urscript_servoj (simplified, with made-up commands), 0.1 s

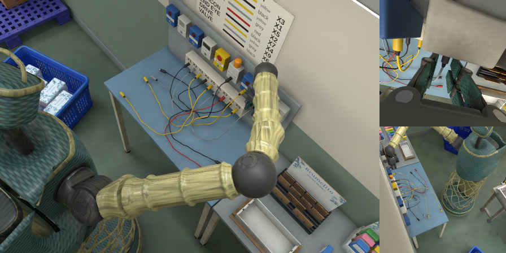R joints 140 47 29 95 -61 -69 40, 768 -436 1122, 4 -2 -100, -25 -97 1, 27. Torso joints 688. Base. Camera -39 -597 2272, 43 24 -87, 58 -81 6
servoj([2.4468, 0.8290, 0.5035, 1.6604, -1.0569, -1.2023, 0.6926])
rq_move(193)
set_torso([0.688])
set_base([0.000, 0.000, 0.0000])

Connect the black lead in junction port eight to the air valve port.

servoj([2.4627, 0.8330, 0.4991, 1.6736, -1.0571, -1.2069, 0.6980])
